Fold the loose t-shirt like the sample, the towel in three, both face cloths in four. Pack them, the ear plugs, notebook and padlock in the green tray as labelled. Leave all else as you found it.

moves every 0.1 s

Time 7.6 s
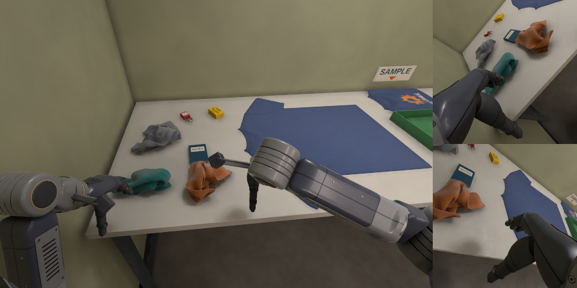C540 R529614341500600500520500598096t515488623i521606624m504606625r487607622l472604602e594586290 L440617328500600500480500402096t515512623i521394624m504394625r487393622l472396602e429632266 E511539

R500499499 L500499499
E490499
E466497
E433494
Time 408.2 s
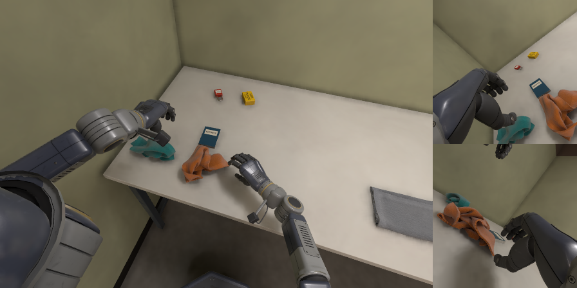C552 R521670352457567560460426554040t515519624i521574626m504575625r488575621l472577610e557633234 L467617357510595529470531410049t514485624i521421626m504421625r487421622l473418609e392588272 E518552

B508518500
hold
hold
hold
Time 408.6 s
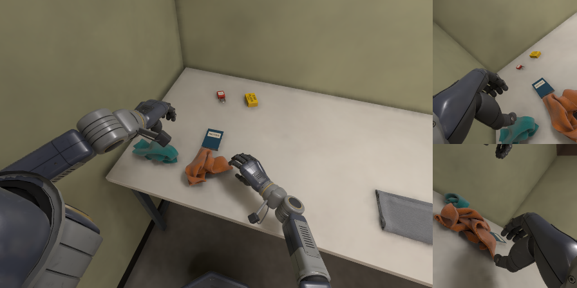C552 R521670352456567560460426554040t515519624i521574626m504575625r488575621l472577610e554633236 L467616357510595529469531410049t514485624i521421626m504421625r487421622l473418609e389588274 E518552

hold
hold
hold
hold
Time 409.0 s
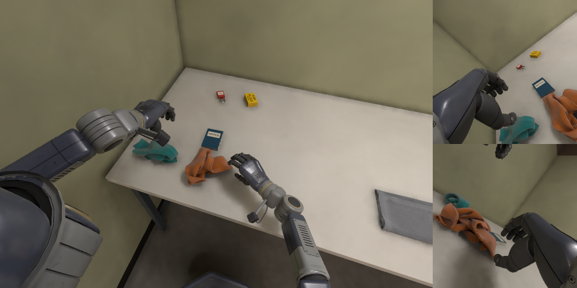C552 R521670353457567560460426554040t515519624i521574626m504575625r488575621l472577610e555633236 L467617357510595529469531410049t514485624i521421626m504421625r487421622l473418609e390588273 E518552

hold
hold
hold
R500500499
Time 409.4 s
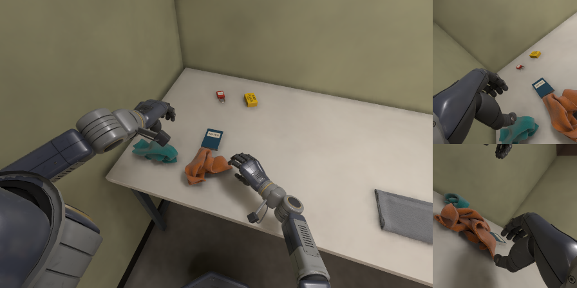C552 R521670353456567560460426554040t515519624i521574626m504575625r488575621l472577610e554633237 L467616357510595529469531410049t514485624i521421626m504421625r487421622l473418609e389588274 E518552

R498502500
R498504501
R499505500
R498504500
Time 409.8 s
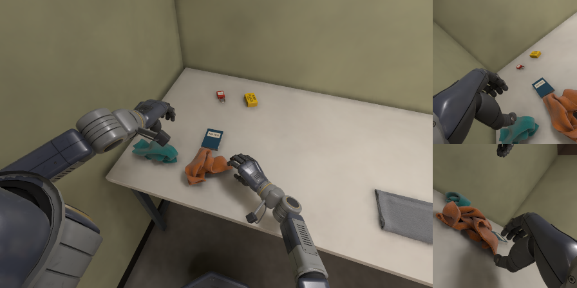C552 R520672353456567560460426554040t515519624i521574626m504575625r488575621l472577610e554633238 L467617357510595529469531410049t514485624i521421626m504421625r487421622l473418609e389588274 E518552

R498503500
R498504501
R498504501
R498504501
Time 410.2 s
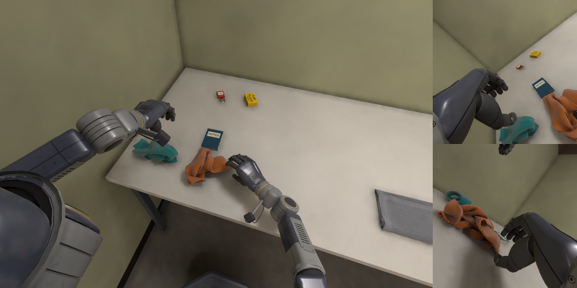C552 R518674354456567560460426554040t515519624i521574626m504575625r488575621l472577610e554632239 L467617357510595529469531410049t514485624i521421626m504421625r487421622l473418609e389588274 E518552

R498503501
R497502502
R497502502
R497502502
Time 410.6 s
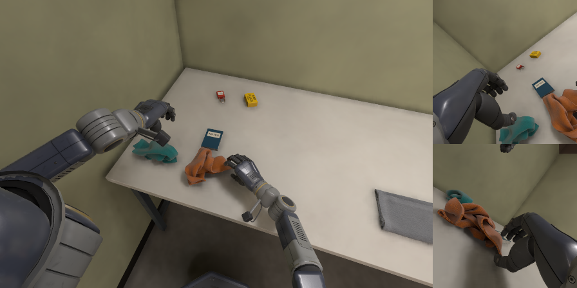C552 R517675355456567560460426554040t515519624i521574626m504575625r488575621l472577610e553632241 L467616357510595529469531410049t514485624i521421626m504421625r487421622l473418609e389588274 E518552

R496501502
R496500503
R497500503
R497499503
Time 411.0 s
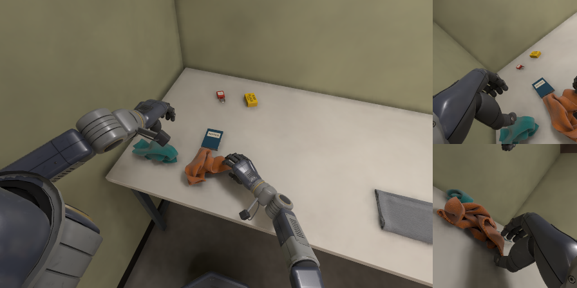C552 R515676357456567560460426554040t515519624i521574626m504574625r488575621l472577610e553631243 L467617357510595529469531410049t514485624i521421626m504421625r487421622l473418609e389588274 E518552

R497499503
R497500503
R498500503
R497499504
